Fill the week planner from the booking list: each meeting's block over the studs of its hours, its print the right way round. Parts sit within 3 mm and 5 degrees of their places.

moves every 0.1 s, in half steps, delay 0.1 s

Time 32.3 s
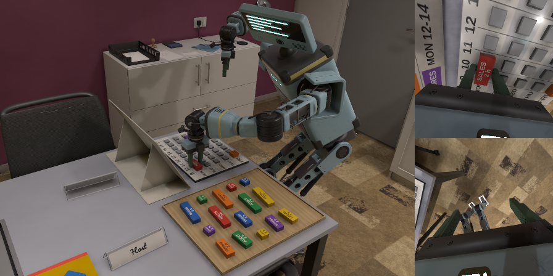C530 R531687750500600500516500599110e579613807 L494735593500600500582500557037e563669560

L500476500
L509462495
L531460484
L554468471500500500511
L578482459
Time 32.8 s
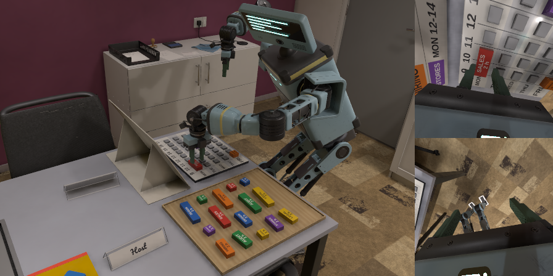C530 R531687750500600500516500599110e579613807 L498728591500600500582500557037e566666557

L593494451
L597498450e590492445
L597500450e596492451
L596500451502502499500e601494458
L594502450
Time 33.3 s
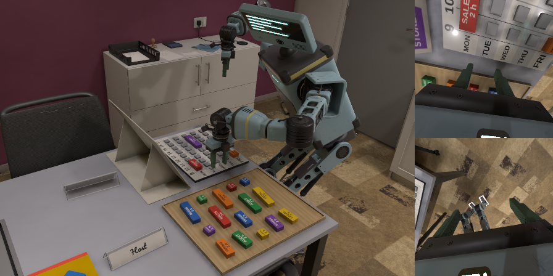C530 R531687750500600500516500599110e579613807 L522726578500600500582500557048e589664542

L587504454
L577510460
L557518471
L537522481
L516514491
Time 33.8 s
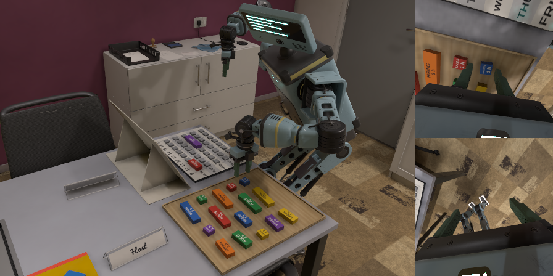C530 R531687750500600500516500599110e579613807 L544728567500600500582500557048e614664536

hold
hold
L500516503500490500500
L500532503500482500500
L500536503500488500500
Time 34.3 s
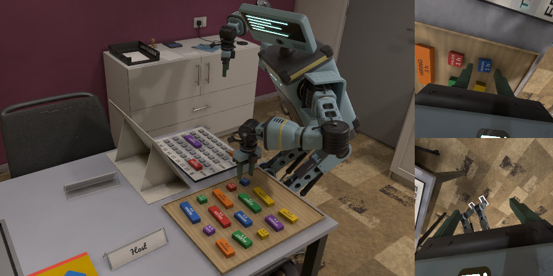C530 R531687750500600500516500599110e579613807 L546732566500600500579500561048e615665535

L498528501
L500516500
hold
hold
L500500500500500500472
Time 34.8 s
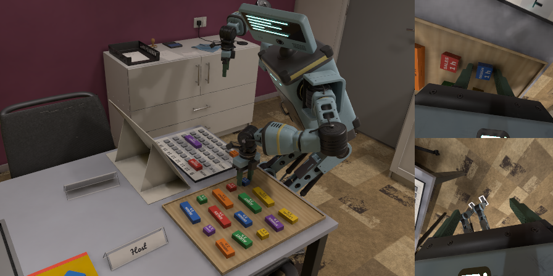C530 R531687750500600500516500599110e579613807 L546737566500600500577500563048e615666536

hold
hold
hold
hold
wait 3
L500496500
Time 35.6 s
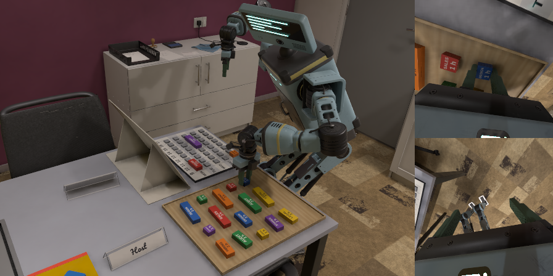C530 R531687750500600500516500599110e579613807 L546737566500600500577500563030e615666536

L500480500
L497462503
L483450514
L465450530500502500500
L441466551499504498500e423488512
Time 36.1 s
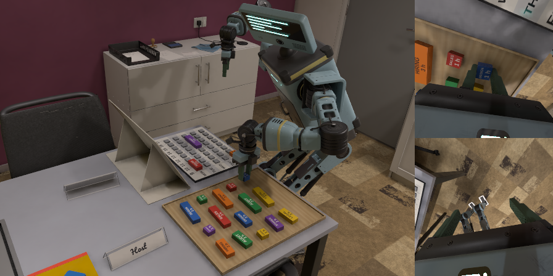C530 R531687750500600500516500599110e579613807 L544730568500600500577500563030e614665536

L426484567499504498500
L417494575500504500500
L418500576501504502500
L420502575
L418500574500504503500
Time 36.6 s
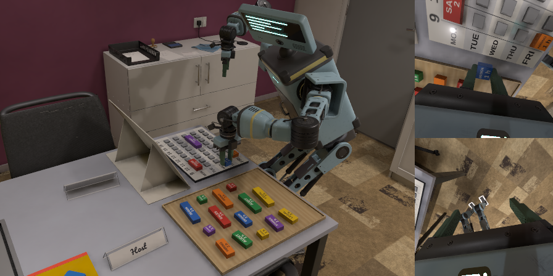C530 R531687750500600500516500599110e579613807 L525725585501600500580499560030e588664542

L417500575e411500559
L420502572500504500500e418498564
L427506566e426500564
L441512557500502500500
L457516540500502503500
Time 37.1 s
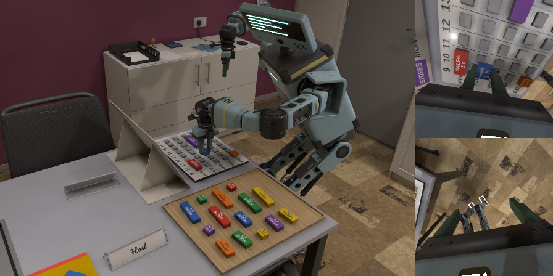C530 R531687750500600500516500599110e578613807 L501726607501600500582499558030e561665562

L473520524500502503500
L488516510
hold
hold
hold
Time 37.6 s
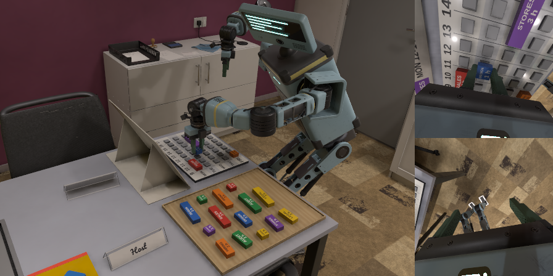C530 R531687750500600500516500599110e578613807 L496729612500600500582500557030e558667566

L502510499
L502522499
L500524500
L500518500
L500516500
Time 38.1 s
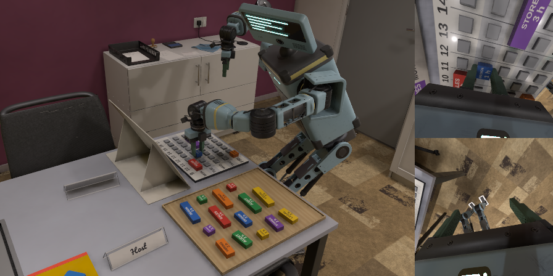C530 R531687750500600500516500599110e578613807 L496734612500600500582500557030e558669566

L500514500
L500510500
hold
hold
L500502500500500500510
L500502500500500500507
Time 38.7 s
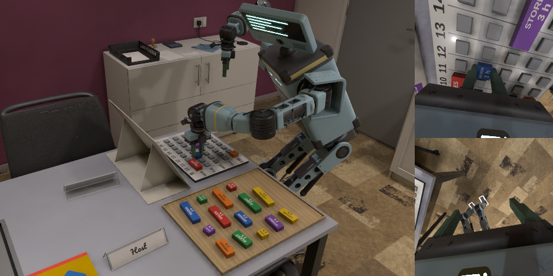C530 R531687750500600500516500599110e578613807 L496735612500600500582500557030e558670566

hold
hold
L500488500
L500470500
L509458489
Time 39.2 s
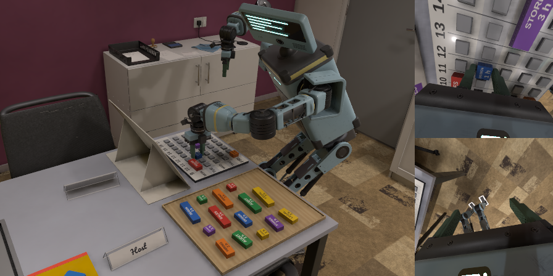C530 R531687750500600500516500599110e578613807 L496735612500600500582500557037e558670566

L528458471e525472468
L549468450500502500511
L564482431
L574494423502502499500
L577500420500502497500
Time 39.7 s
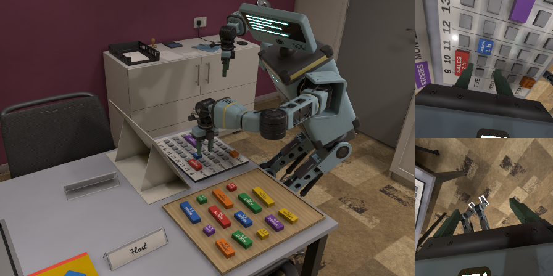C530 R531687750500600500516500599110e579613807 L506726601499600500583501556048e568664555

L577500420
L577500420500502500500e594492450
L577500420e600490456
L575500422502502499500
L575500422500502497500
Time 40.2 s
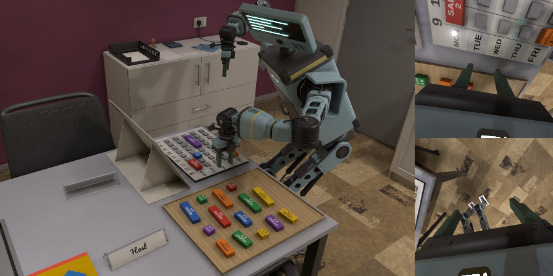C530 R531687750500600500516500599110e579613807 L527726579499600500584501555048e594663540

L577500420499502498500
L577498420
L577500420500502500500
L575502424
L569504430499502498500
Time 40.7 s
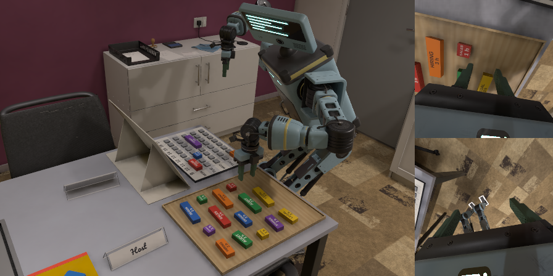C530 R531687750500600500516500599110e578613807 L548726557499600500585500553048e622663535

L557510440
L541520456
L525522473
L511512488
hold
